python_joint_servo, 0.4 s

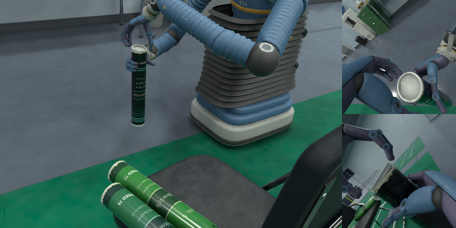R joints 35 34 -37 117 19 -9 108, 687 -6 501, 17 98 7, 98 -17 -4, 65, tips 10 3 144, 22 85 141, 6 81 142, -10 87 137. L joints 92 34 -69 115 66 -70 16, 703 -23 582, -1 1 -100, -50 87 1, 92, tips 15 12 141, 23 -95 143, 6 -95 142, -10 -96 137. Torso joints 51. Camera 1385 1251 1080, -49 -71 -50, -84 53 7
right.servo_j([0.609, 0.592, -0.647, 2.034, 0.323, -0.157, 1.890])
right.gripper.move(0.065)
right.move_thumb(0.010, 0.003, 0.144)
right.move_index(0.022, 0.085, 0.141)
right.move_middle(0.006, 0.081, 0.142)
right.move_ring(-0.010, 0.087, 0.137)
left.servo_j([1.606, 0.597, -1.201, 2.013, 1.144, -1.214, 0.281])
left.gripper.move(0.092)
left.move_thumb(0.015, 0.012, 0.141)
left.move_index(0.023, -0.095, 0.143)
left.move_middle(0.006, -0.095, 0.142)
left.move_ring(-0.010, -0.096, 0.137)
torso.move(0.051)

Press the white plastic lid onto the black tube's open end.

right.gripper.move(0.049)
right.move_thumb(0.011, 0.013, 0.145)
right.move_index(0.021, 0.075, 0.141)
right.move_middle(0.007, 0.080, 0.142)
right.move_ring(-0.011, 0.085, 0.137)
left.servo_j([1.601, 0.607, -1.199, 2.022, 1.144, -1.212, 0.280])
left.move_index(0.024, -0.095, 0.142)
left.move_middle(0.006, -0.096, 0.142)
left.move_ring(-0.010, -0.095, 0.137)
